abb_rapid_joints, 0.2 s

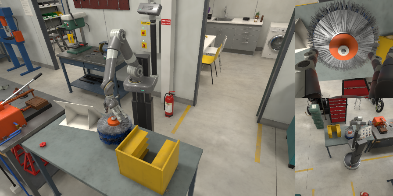R joints 24 19 16 125 -20 43 -78, 482 -69 253, 0 0 -100, 41 91 0, 149, tips 0 -88 177, 30 123 158, 0 84 179, -30 125 157. Torso joints 963. Base. Camera 1552 553 1192, -80 -24 -55, -26 96 -4
MoveAbsJ [24.0,19.3,16.2,124.9,-19.9,42.6,-78.3], vmax, fine, tool0;
g_MoveTo 148.8;
Set_thumb [0.0,-87.8,177.3];
Set_index [30.3,123.5,158.2];
Set_middle [0.0,84.2,179.2];
Set_ring [-30.3,124.9,156.7];
Set_torso [963.0];
Set_base [0.0,0.0,0.0];

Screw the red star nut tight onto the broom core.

g_MoveTo 152.3;
Set_thumb [0.0,-93.2,175.4];
Set_index [30.3,124.5,157.4];
Set_middle [0.0,90.0,177.7];
Set_ring [-30.3,125.0,156.9];
